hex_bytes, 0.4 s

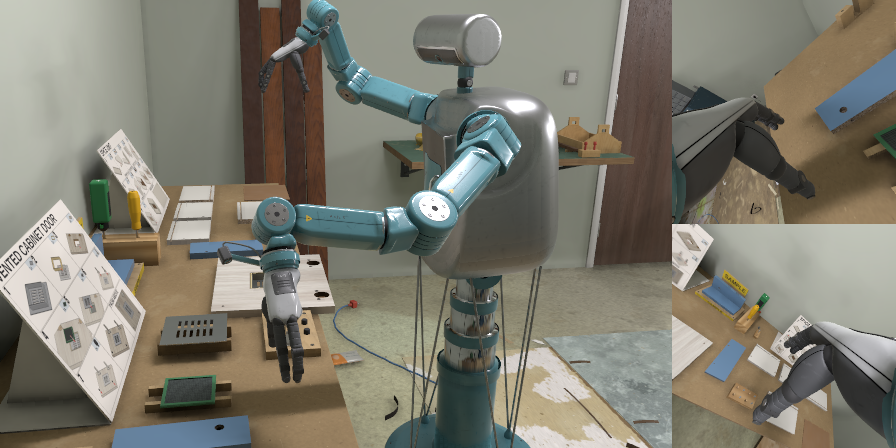R -139 154 1786, 0 100 0, -100 0 -6, 96, tips 15 -12 123, 21 106 124, 4 106 125. L -83 502 915, 0 100 0, -31 0 95, 96, tips 15 11 123, 21 -105 125, 4 -105 126. Base. Camera 602, 0 29 96, 100 -1 0

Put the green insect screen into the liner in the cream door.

8008008008008008000008008008008008008008008008008008008008008008000008008008008008008008008008009BFA53611
